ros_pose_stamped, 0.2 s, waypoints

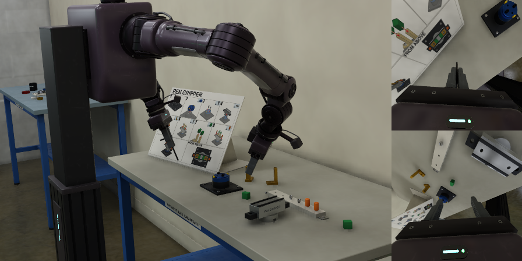R 362 -249 143, 0 57 -82, -78 -52 -36, 68. L 321 234 110, 25 -23 -94, -65 -76 1, 5. Base. Camera -551 -1636 621, 45 86 -22, 88 -47 -5
right_pose: {position: {x: 0.3619, y: -0.2488, z: 0.1435}, orientation: {x: -0.862, y: 0.411, z: 0.126, w: 0.269}}
right_gripper: {position: 0.0684}
left_pose: {position: {x: 0.3207, y: 0.2342, z: 0.1100}, orientation: {x: 0.923, y: -0.343, z: 0.162, w: 0.065}}
left_gripper: {position: 0.0046}
base: {forward: 0.0000, left: 0.0000, turn_left: 0.000}

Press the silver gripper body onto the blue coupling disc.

right_pose: {position: {x: 0.3484, y: -0.2674, z: 0.1364}, orientation: {x: -0.906, y: 0.337, z: 0.037, w: 0.253}}
left_pose: {position: {x: 0.3209, y: 0.2340, z: 0.1102}, orientation: {x: 0.923, y: -0.343, z: 0.162, w: 0.065}}
left_gripper: {position: 0.0003}
base: {forward: -0.0001, left: 0.0000, turn_left: 0.000}
